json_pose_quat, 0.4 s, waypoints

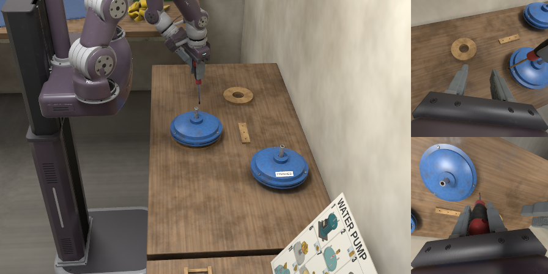R 379 95 213, 3 11 -99, -46 89 9, 33. L 377 246 189, 65 -28 -71, -46 -89 -7, 48. Base. Camera 261 -1403 1080, 8 79 -61, 100 -9 2
{"right": {"position": [0.379, 0.095, 0.213], "rotation": [0.029, -0.233, 0.971, 0.051], "gripper": 0.033}, "left": {"position": [0.377, 0.246, 0.189], "rotation": [0.058, 0.894, -0.230, 0.379], "gripper": 0.048}, "base": [0.000, 0.000, 0.000]}

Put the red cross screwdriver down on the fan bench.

{"right": {"position": [0.423, 0.119, 0.264], "rotation": [0.157, -0.139, 0.934, 0.290], "gripper": 0.024}, "left": {"position": [0.411, 0.225, 0.271], "rotation": [0.040, 0.784, -0.512, 0.348]}}
